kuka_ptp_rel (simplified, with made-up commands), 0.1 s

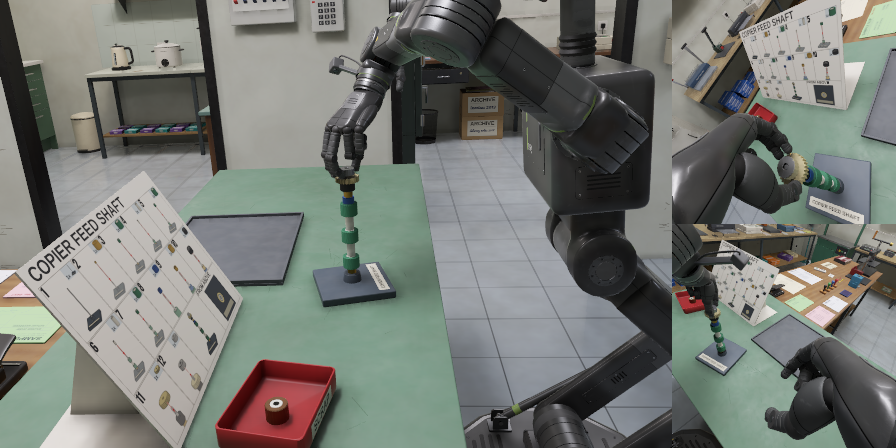R joints 138 71 -100 117 119 -67 35, 377 -195 337, -17 39 -91, 92 40 0, 26, tips 15 18 124, 15 75 125, 6 44 74, -10 40 66, -21 39 59. L joints 133 23 -112 107 95 -100 129, 452 127 242, 0 -1 -100, -58 -81 1, 35, tips 16 -22 124, 23 -72 125, 7 -72 125, -10 -40 66, -21 -39 60. Torso joints 251. Base. Camera 364 1199 540, 10 -93 -35, -99 -8 -6

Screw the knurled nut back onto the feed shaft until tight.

R: PTP_REL {A1 0.17, A2 -0.11, A3 0.11, A4 -0.08, A5 0.09, A6 -0.15, A7 0.10}
R: GRIP(26.3)
L: PTP_REL {A1 1.29, A2 -2.11, A3 -2.47, A4 -2.66, A5 4.06, A6 -0.16, A7 3.65}
L: GRIP(35.1)
SET_torso({t1 -1.1})
